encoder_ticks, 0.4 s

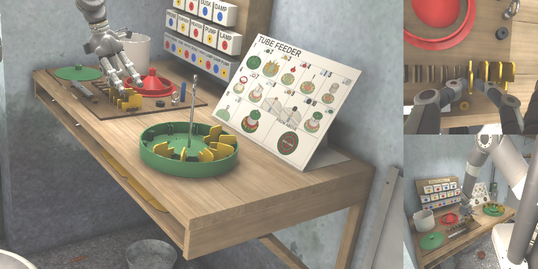R joints -72 33 -28 122 9 18 87, 445 337 909, 29 3 -96, 55 -82 14, 8, tips 0 -17 176, 30 124 157, 0 14 178, -30 125 157. Torso joints 801. Camera 703 -1223 1433, 2 92 -40, 100 2 10
1233,2425,1728,3437,2147,2254,3043,8,0,-17,176,30,124,157,0,14,178,-30,125,157,801

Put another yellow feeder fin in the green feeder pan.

1235,2430,1732,3437,2152,2246,3044,0,0,-13,176,30,125,157,0,7,176,-30,124,158,801
